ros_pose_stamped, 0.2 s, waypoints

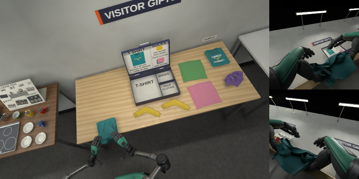R 552 -67 838, 80 55 -25, 20 14 97, 85, tips 15 -3 125, 21 97 126, 4 97 125, -12 98 122, -27 93 108. L 547 58 837, 79 -57 -25, -20 14 -97, 85, tips 15 4 125, 21 -96 126, 4 -96 125, -13 -97 122, -28 -96 107. Base. Camera 184 -420 2270, 48 4 -87, -21 -97 -16
right_pose: {position: {x: 0.5519, y: -0.0672, z: 0.8378}, orientation: {x: 0.368, y: 0.699, z: 0.542, w: 0.287}}
right_gripper: {position: 0.0847}
right_thumb: {thumb_x: 0.0147, thumb_y: -0.0031, thumb_z: 0.1247}
right_index: {index_x: 0.0210, index_y: 0.0966, index_z: 0.1258}
right_middle: {middle_x: 0.0038, middle_y: 0.0965, middle_z: 0.1254}
right_ring: {ring_x: -0.0121, ring_y: 0.0977, ring_z: 0.1218}
right_little: {little_x: -0.0274, little_y: 0.0927, little_z: 0.1079}
left_pose: {position: {x: 0.5470, y: 0.0585, z: 0.8370}, orientation: {x: -0.362, y: 0.701, z: -0.547, w: 0.279}}
left_gripper: {position: 0.0850}
left_thumb: {thumb_x: 0.0151, thumb_y: 0.0037, thumb_z: 0.1248}
left_index: {index_x: 0.0210, index_y: -0.0962, index_z: 0.1257}
left_middle: {middle_x: 0.0037, middle_y: -0.0965, middle_z: 0.1252}
left_ring: {ring_x: -0.0126, ring_y: -0.0971, ring_z: 0.1217}
left_little: {little_x: -0.0276, little_y: -0.0956, little_z: 0.1068}
base: {forward: 0.0000, left: 0.0000, turn_left: 0.000}

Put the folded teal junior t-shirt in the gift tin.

right_pose: {position: {x: 0.5510, y: -0.0665, z: 0.8324}, orientation: {x: 0.376, y: 0.686, z: 0.545, w: 0.302}}
right_gripper: {position: 0.0646}
right_thumb: {thumb_x: 0.0147, thumb_y: 0.0076, thumb_z: 0.1247}
right_index: {index_x: 0.0210, index_y: 0.0860, index_z: 0.1258}
right_middle: {middle_x: 0.0038, middle_y: 0.0842, middle_z: 0.1254}
right_ring: {ring_x: -0.0121, ring_y: 0.0865, ring_z: 0.1218}
right_little: {little_x: -0.0274, little_y: 0.0815, little_z: 0.1089}
left_pose: {position: {x: 0.5464, y: 0.0584, z: 0.8335}, orientation: {x: -0.371, y: 0.687, z: -0.553, w: 0.292}}
left_gripper: {position: 0.0655}
left_thumb: {thumb_x: 0.0151, thumb_y: -0.0066, thumb_z: 0.1243}
left_index: {index_x: 0.0211, index_y: -0.0855, index_z: 0.1252}
left_middle: {middle_x: 0.0037, middle_y: -0.0843, middle_z: 0.1252}
left_ring: {ring_x: -0.0126, ring_y: -0.0853, ring_z: 0.1217}
left_little: {little_x: -0.0276, little_y: -0.0844, little_z: 0.1093}
base: {forward: -0.0001, left: 0.0000, turn_left: 0.000}
